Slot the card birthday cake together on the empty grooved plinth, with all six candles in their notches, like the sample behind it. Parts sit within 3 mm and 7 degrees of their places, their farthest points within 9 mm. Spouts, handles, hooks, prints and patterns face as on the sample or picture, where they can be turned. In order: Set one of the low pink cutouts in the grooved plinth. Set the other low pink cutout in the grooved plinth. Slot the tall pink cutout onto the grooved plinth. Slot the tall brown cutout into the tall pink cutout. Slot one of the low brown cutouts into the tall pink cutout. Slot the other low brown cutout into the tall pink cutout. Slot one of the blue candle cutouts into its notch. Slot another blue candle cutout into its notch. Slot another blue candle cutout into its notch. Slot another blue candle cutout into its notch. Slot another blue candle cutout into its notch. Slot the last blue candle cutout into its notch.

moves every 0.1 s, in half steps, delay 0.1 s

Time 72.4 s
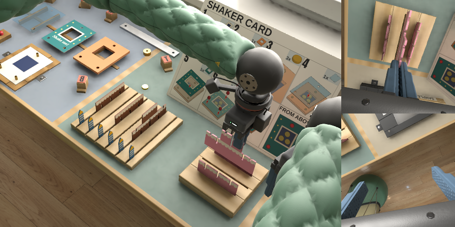C547 R560658342500600500562500421110e487601238 L548689405499600501563500577003e441625473

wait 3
L497504500498500496500
L497514500495498493500
L496530502
L496542502497500497500
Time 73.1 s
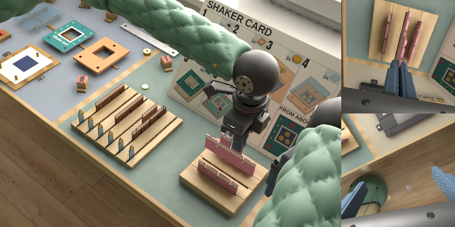C547 R560658342500600500562500421110e487601238 L548692405502600499563500578003e441626474

L497542500
L497532500
L497522497
L497512500
